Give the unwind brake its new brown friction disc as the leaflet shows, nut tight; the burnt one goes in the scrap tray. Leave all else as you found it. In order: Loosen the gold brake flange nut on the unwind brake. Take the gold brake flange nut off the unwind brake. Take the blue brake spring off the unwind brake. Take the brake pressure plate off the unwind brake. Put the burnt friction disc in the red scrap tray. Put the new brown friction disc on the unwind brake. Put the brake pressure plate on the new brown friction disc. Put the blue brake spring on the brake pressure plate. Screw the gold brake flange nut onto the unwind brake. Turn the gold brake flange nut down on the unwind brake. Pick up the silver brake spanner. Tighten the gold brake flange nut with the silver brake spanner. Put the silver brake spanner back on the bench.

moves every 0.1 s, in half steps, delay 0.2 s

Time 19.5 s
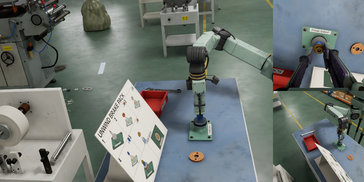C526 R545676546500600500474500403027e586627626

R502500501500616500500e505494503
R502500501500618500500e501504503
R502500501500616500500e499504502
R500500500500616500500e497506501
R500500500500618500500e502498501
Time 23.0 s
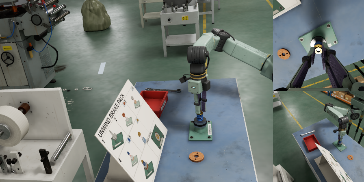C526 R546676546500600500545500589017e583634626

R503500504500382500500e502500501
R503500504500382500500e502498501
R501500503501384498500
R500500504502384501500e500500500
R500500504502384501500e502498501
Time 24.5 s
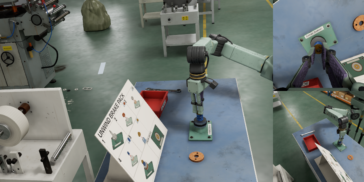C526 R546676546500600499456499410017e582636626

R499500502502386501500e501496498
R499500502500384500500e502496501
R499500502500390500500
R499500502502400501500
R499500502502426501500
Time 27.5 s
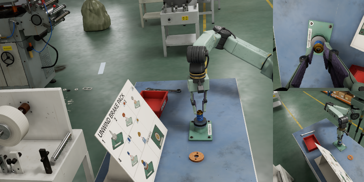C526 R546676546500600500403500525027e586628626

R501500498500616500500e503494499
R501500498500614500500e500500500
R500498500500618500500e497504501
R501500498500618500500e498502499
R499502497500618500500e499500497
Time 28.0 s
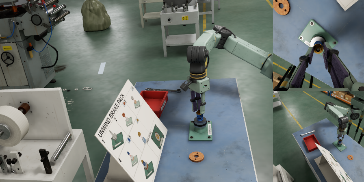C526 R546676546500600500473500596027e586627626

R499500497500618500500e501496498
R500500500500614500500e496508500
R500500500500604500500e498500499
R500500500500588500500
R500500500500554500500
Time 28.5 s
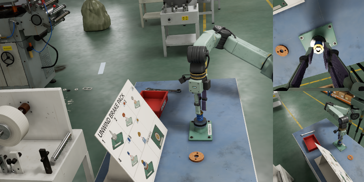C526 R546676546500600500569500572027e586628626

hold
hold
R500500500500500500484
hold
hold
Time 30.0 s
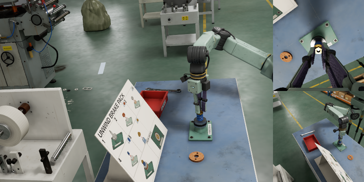C526 R546676546500600500553500585017e584632626

R501500503500382500500e496510500
R503500504500384500500e502498501
R501500503500382500500e502498501
R501500503500382500500e504496502
R500500504502384501500e500500500
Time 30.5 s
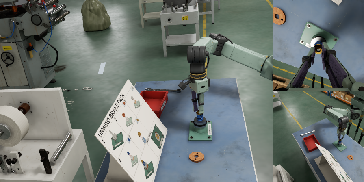C526 R546676546500600499444500583017e583635626

R500500504502384501500e497508501
R500500504500384500500e500502500
R500500504501384498500e500500500
R500500504502382501500e503492499
R498500504502382501500e500500500
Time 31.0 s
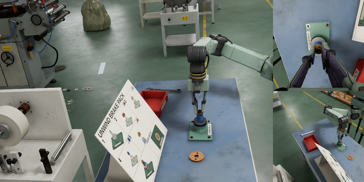C526 R546676546500600499400500504017e582636626

R498500504502384501500e501494498
R498500504502384501500
R498500504502382501500e502496501
R498500504502382501500e499500497
R499500502502382501500e503492499
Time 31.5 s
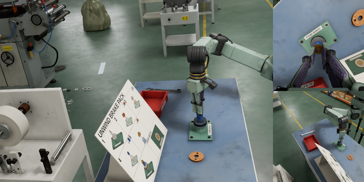C526 R546676546500600499446499416017e582636626

R499500502500384500500e500500500
R499500502500382500500e503490499
R499500502502384501500e499498497
R499500502502396501500
R499500502500410500500
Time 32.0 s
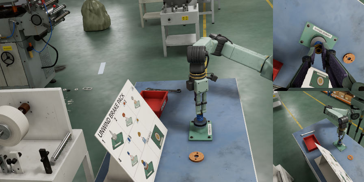C526 R546676546500600499546499411017e582635626

R499500502500448500500
R499500502502480501500
hold
hold
R499500502500502500510
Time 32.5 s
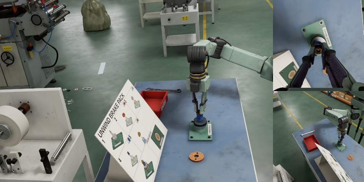C526 R546676546500600500585500447017e581639626

hold
hold
hold
R500500500500506500500
R500500500500536500500
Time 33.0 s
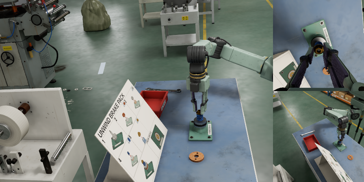C526 R545676546500600500584500446027e581639626

R500500500500568500500
R500498500500594500500
R500500500500610500500
R499500502500616500500e522452500
R499500502500614500500
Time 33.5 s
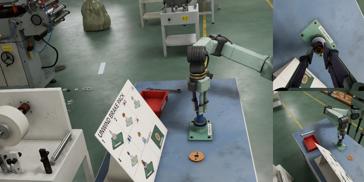C526 R545676546500600500545500411027e583633626

R499498502500614500500e511480501
R500500500500616500500e506490501
R500500500500614500500e499502502
R502500501500616500500e504494502
R502500501500614500500e501502503
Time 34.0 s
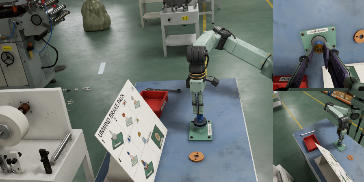C526 R545676546500600500445500416027e586627626

R502500501500618500500e502500501
R500500500500614500500e499506502
R500500500500618500500e502498501
R500500500500614500500e499502502
R502500501500616500500e504494502
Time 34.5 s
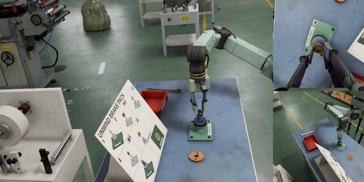C526 R546676547500600500400500505027e586627626

R501500498500614500500e502498501
R501500498500618500500e498504499
R501500498500616500500e498502499
R500500500502616501500e500500500
R500500500502616501500e501496498
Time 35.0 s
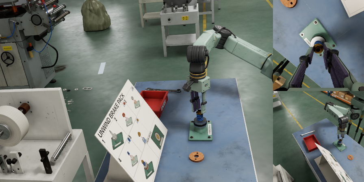C526 R546676546500600500454500589027e586627626

R501500498500614500500e497506501
R501500498500614500500e500498500
R498500499500616500500e496504498
R498500499500606500500e501496498
R498500499500590500500e502498501
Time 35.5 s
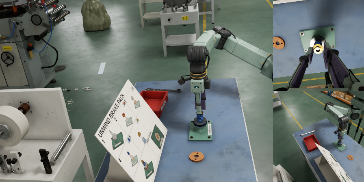C526 R546676546500600500553500585027e586627626

R500500500500554500500
R500500500500520500500
hold
R500500500500500500484
hold
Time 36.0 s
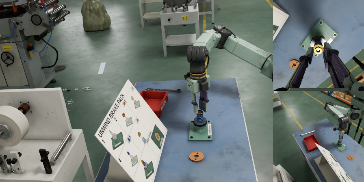C526 R546676546500600500589500546027e587626626

hold
hold
hold
hold
R502500501500494500493
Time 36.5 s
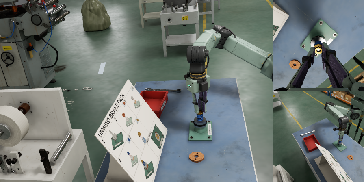C526 R546676546500600500589500546017e587626626

R502500501500464500500
R502500501500432500500e486532502
R502498501500406500500
R502498501500396500500
R502498501500388500500
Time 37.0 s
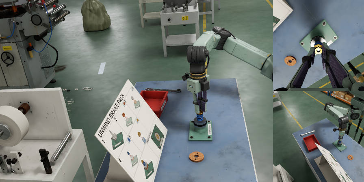C526 R546676546500600500563500578017e584631626

R501498503500388500500e495512502
R503498504500390500500
R503498504500392500500e504496502
R503498504500388500500e502500501
R501498503500388500500e504490500
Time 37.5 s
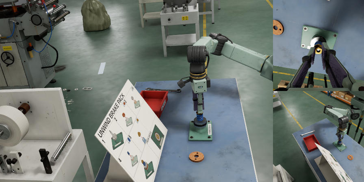C526 R546676546500600500478500598017e582636626

R500498504503388499500
R500496504502390501500e500500500
R500496504500390500500e502498501
R500496504500388500500e504488500
R500496504502390501500e503492499
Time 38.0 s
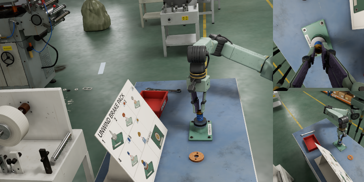C526 R546676546500600499406500535017e582636626

R500496504502388501500e498502499
R498496504502388501500e501496498
R498496504502392501500
R498496504502392501500e501494498
R498496504500390500500e499498497
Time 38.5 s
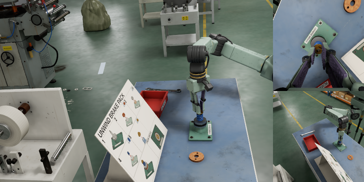C526 R546676546500600500420500440017e582636626

R498496504500390500500e504488500
R499496502502390501500
R499494502502390501500e501496498
R499496502500390500500e501496498
R499498502500400500500
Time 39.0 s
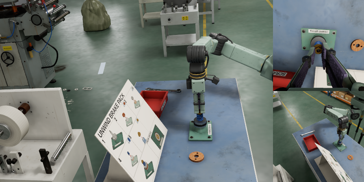C526 R546675546500600500506500400017e582636626

R499500497500414500500
R501500498500448500500
hold
hold
hold
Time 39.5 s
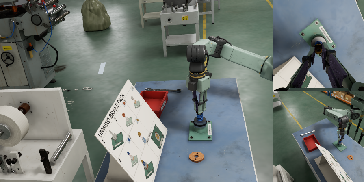C526 R545675546500600500569500428017e581639626

R496482503500512500500
R492468507500528500500
R484476519500558500500
R475498530500584500500
R470512534499598502500e527472517
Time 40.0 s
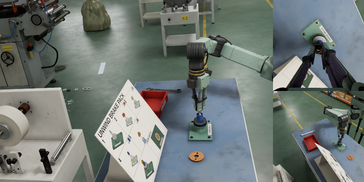C526 R544671547500600500559500419017e582635626

R474516532499598502500
R478516527499600502500
R478518527499602502500
R479520525499600502500
R480518524499600502500e510494507
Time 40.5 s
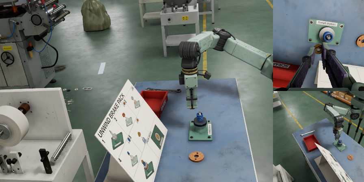C526 R537675556499600500466499406017e588629629

R481518522499600502500e503508508
R480518524497600501500
R480518524497600501500e504508506
R481518522498602499500e499514506
R481522522498602499500e500508504
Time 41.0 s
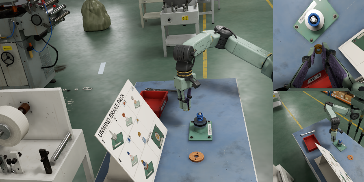C526 R532679561498600500408498461017e590629631

R481520522500600500500e504496502
R482520523500600500500e499512506
R482520523500600500500e497514505
R480524524498602499500
R480526524500600500500
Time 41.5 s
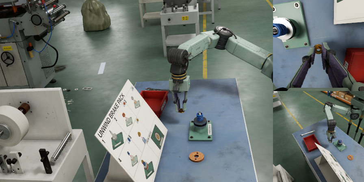C526 R527684567499600500413499549017e590631632

R480532524500600500500e497516505
R480536524500596500500e494528508
R485546517500578500500
R491550509500552500500
R499542502500526500500
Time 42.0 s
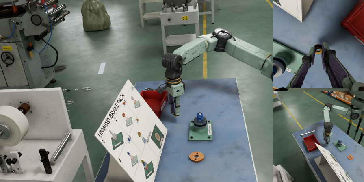C526 R522693573500600500484500599017e589635633

R500526500
R500512500
R500502500
R500502500500500500500
hold
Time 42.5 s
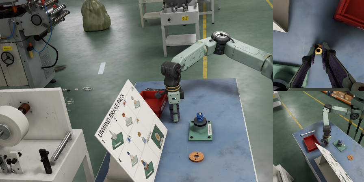C526 R521700574500600500500500600017e588637634

R500502500500500500514
hold
R500500500
hold
hold
hold
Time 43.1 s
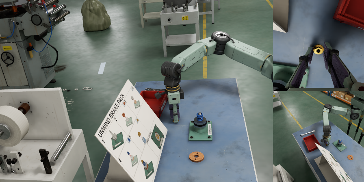C526 R521700574500600500500500600031e588637634

R500480500
R501460498
R505442494500498504500
R514436485497496510515
R528436469497492516500e521496517
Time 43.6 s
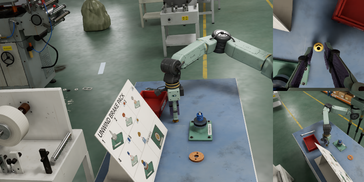C526 R522692573498600500499500600031e590633633

R541442456496488522500e525504523
R553448441496484527500e529494523
R557452436497482530500e530484517
R562456432497480530500e514506513
R559462433497482525500e501514507
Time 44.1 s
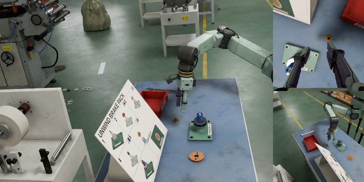C526 R533678561478597496488502599046e597630638

R557472436496484522500
R552490443498488519500
R533522465499492511500
R512548484500496504500
R502554496
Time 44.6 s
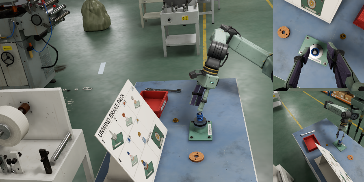C526 R546676546460591490475500597046e597630638

R501544498
R500524500
hold
hold
R500500500500500500475
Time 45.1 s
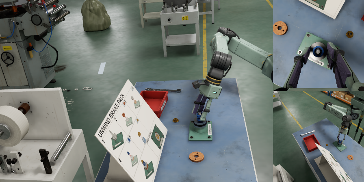C526 R546683546460591490475500597046e596634639

hold
hold
hold
hold
hold
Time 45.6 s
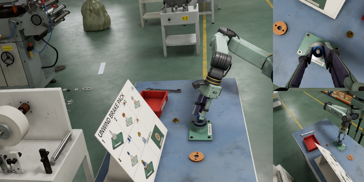C526 R546683546460591490475500597027e596634639

hold
R502500501500500500491
hold
R500500500
hold
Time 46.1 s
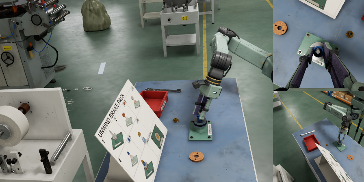C526 R547683546460591490475500597027e596634639

hold
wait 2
R500480500
R500460500
R500444500
R501444507500502500500
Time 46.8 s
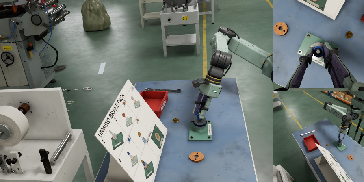C526 R547679546460591490475500597027e597632639

R505464531500508500500
R509494560500512500500
R511526579501518498500
R513544588501522498500e558534550
R513554588500526500500
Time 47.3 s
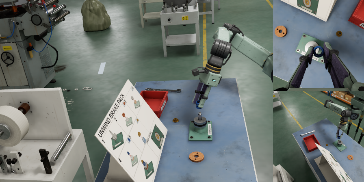C526 R548675559460591494485500599027e605631645

R512556586500526500500
R512560577500524500500
R512564568502520501500
R508564544502514501500
R503558521501508498500
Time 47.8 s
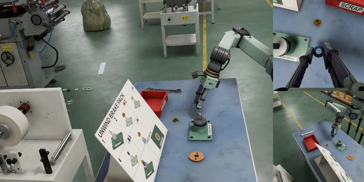C526 R551689578459591502505500600027e621641656

R501544507
R501526503
R501512498
hold
hold
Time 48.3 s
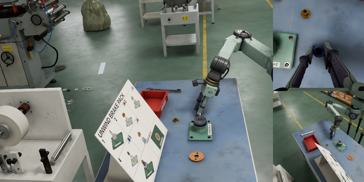C526 R551699581460591503508500600027e622645657

hold
R500502500500500500514
hold
hold
hold
hold
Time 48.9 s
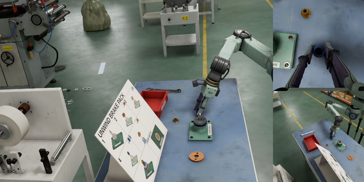C526 R551699581460591503508500600038e622645657

hold
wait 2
R500478500
R501454498
R499438488502496496500
R495432473503492488531
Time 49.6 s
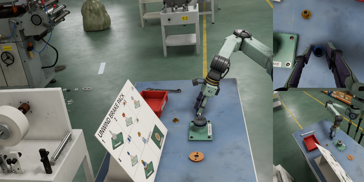C526 R551695581460591503508500600041e622643657

R488436450503486479500
R485442429503480475500
R486450418503476470500
R486458418502476468500e405474430
R483462414501476470500e406482424
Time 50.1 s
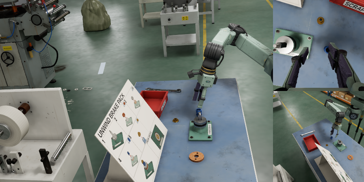C526 R549678565479598502492496600066e606631645

R484470413500478471500
R488494428500484478500
R491522445499488484500
R494548471
R496562489498498499500
